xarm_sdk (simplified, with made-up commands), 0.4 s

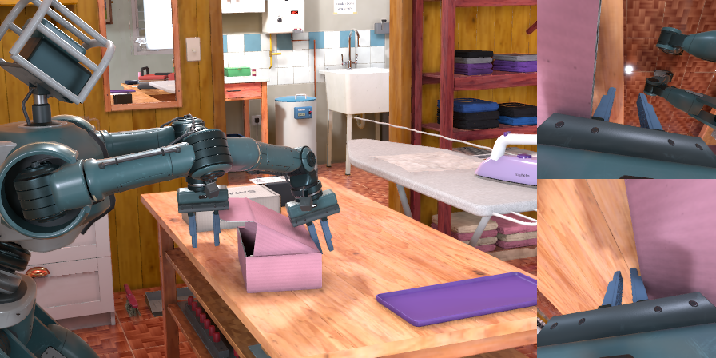R 626 -19 58, 27 -1 -96, -96 3 -27, 16. L 360 7 84, 2 0 -100, -100 5 -2, 38. Base. Camera 243 -1706 577, 15 97 -20, 99 -16 -3
right.set_servo_cartesian([626.2, -18.6, 57.9, -164.6, -0.2, -92.0])
right.set_gripper_position(120)
left.set_servo_cartesian([360.0, 6.9, 84.4, -178.8, 0.0, -92.7])
left.set_gripper_position(297)
base.move(0.0, 0.0, 0.0)

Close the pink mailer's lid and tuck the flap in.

right.set_servo_cartesian([621.5, -15.7, 55.1, -165.0, -0.2, -91.5])
right.set_gripper_position(131)
left.set_servo_cartesian([376.8, 5.9, 60.7, -180.2, -0.1, -92.7])
left.set_gripper_position(309)
base.move(0.1, -0.1, 0.0)
